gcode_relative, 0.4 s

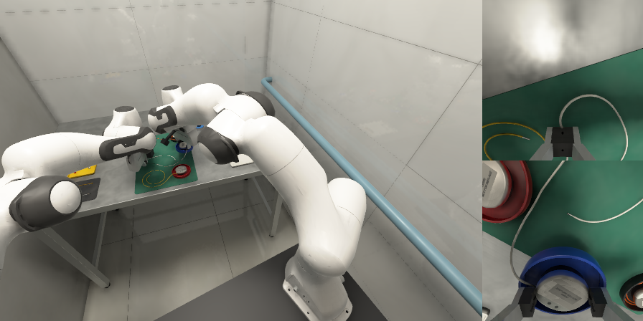R 779 -162 74, 0 0 -100, 90 44 0, 50. L 774 32 33, 2 3 -100, 89 -47 1, 0. Camera -89 -38 719, 66 -33 -67, -45 -89 0

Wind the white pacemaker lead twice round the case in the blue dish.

T1 G91 G1 X0.5 Y2.3 Z-14.9 A0.0 B0.0 C0.0 S37.8
T2 G91 G1 X2.4 Y23.3 Z3.3 A-0.4 B0.8 C7.0 S0.0
